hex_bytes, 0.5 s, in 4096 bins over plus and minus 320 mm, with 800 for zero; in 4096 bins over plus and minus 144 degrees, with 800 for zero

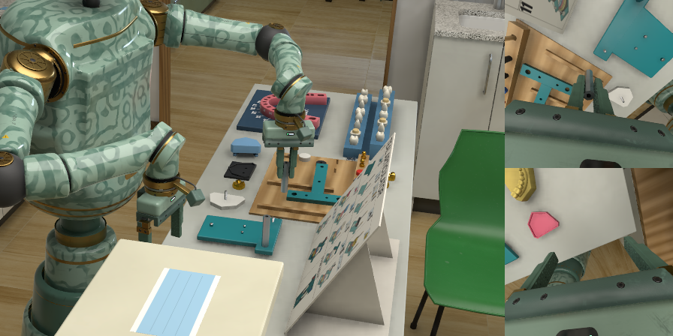R -138 853 1401, 0 100 0, -40 0 -92, 110. L 114 849 1733, 0 100 0, -99 0 -13, 15. Base. Camera 974, 2 44 90, 100 -4 0

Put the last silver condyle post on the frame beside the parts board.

8008028018008008000008D58AD8E88057FE75EFF9800800800
